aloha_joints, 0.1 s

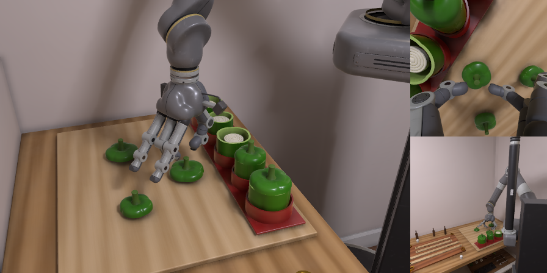R joints -22 45 22 114 -42 29 -13, 430 325 74, 1 4 -100, 26 97 4, 40, tips 0 -33 158, 30 122 159, 0 30 160, -30 123 158. Torso joints 913. Base. Camera 62 1021 569, 36 -79 -50, -91 -41 -1
[-0.380, 0.793, 0.384, 1.988, -0.740, 0.505, -0.226, 0.26, 0.000, -0.033, 0.158, 0.030, 0.122, 0.159, 0.000, 0.030, 0.160, -0.030, 0.123, 0.158, 0.913, 0.000, 0.000, 0.000]

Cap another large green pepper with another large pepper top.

[-0.400, 0.825, 0.360, 1.978, -0.750, 0.473, -0.201, 0.12, 0.000, -0.022, 0.158, 0.030, 0.125, 0.156, 0.000, 0.018, 0.160, -0.030, 0.125, 0.157, 0.913, 0.000, 0.000, 0.000]
